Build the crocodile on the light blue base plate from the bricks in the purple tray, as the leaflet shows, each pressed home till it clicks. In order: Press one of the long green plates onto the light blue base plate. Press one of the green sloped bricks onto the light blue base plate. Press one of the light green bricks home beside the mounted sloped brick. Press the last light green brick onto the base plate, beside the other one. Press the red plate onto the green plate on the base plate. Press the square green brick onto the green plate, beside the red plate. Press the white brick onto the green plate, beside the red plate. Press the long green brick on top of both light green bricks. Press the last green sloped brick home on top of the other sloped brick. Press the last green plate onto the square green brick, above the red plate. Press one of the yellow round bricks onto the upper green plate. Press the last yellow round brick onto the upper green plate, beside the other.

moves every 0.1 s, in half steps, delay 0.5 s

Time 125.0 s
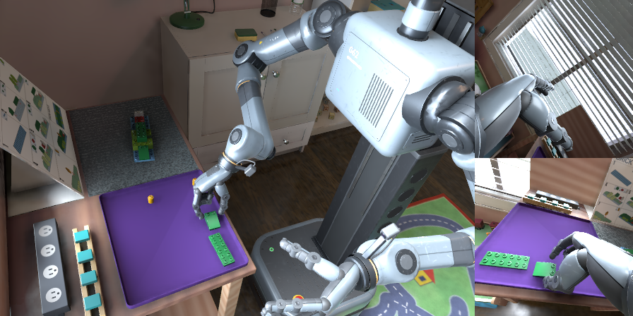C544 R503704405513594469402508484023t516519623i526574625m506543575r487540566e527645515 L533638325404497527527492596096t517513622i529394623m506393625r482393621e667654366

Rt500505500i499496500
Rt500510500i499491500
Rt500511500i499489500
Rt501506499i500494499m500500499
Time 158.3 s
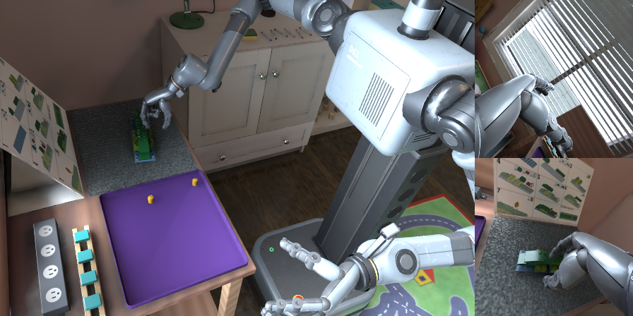C544 R458689475500598479402504521018t517522624i526569625m506544575r487540567e532604547 L533638325404497527527492596096t517513622i529394623m506393625r482393621e667654367

R552510439489516501500r500500501
R552512439489514501500
R551518441489514501500m500499500
R548522442489516501500e494560467
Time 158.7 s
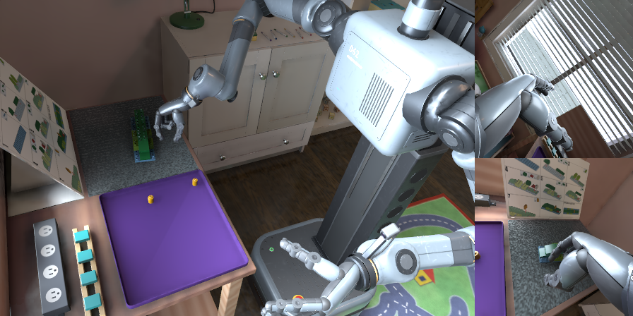C544 R469689463498596472405507530013t517525623i525565625m506544575r487540566e531608545 L533638325404497527527492596096t517513622i529394623m506393625r482393621e667654367

R541528452487516500500e498552468
R531530464489514503500e504544476
R516528482493508502500
R506524494
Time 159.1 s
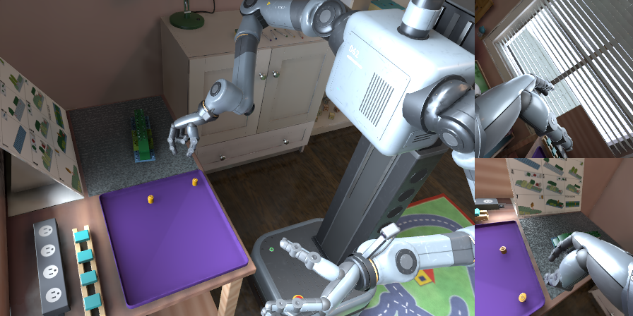C544 R481691449495593464409510540014t517525624i525567625m506544575r487540567e529619541 L533638325404497527527492596096t517513622i529394623m506393625r482393621e667654367

R500518500
R500508500
R500502500
hold
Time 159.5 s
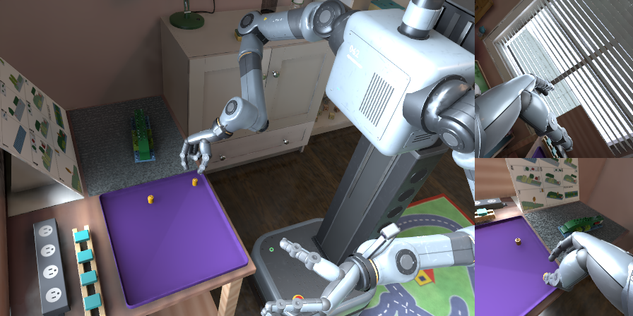C544 R490697439489590457414513549014t517525624i525567625m506543575r487540567e529631534 L533638325404497527527492596096t517513622i529394623m506393625r482393621e667654367

hold
R499508502
R499516502498502499500
R502522501
